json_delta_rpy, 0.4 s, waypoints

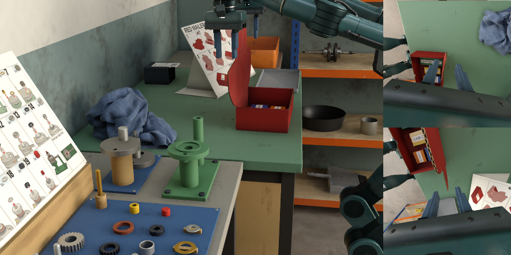R 569 -135 254, -3 1 -100, 100 -4 -3, 36. L 598 198 253, -3 0 -100, 98 -21 -3, 37. Base. Camera 397 1533 523, 21 -91 -34, -98 -22 -3

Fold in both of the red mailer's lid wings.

{"right": {"position": {"x": -1.0, "y": 10.4, "z": -49.4}, "grip": 0.00}, "left": {"position": {"x": -4.6, "y": -11.7, "z": -52.9}, "rotation": {"roll": 0.0, "pitch": 0.0, "yaw": 0.1}, "grip": 0.00}, "base": {"forward": 0.3, "left": -0.2, "turn_left": 0.0}}
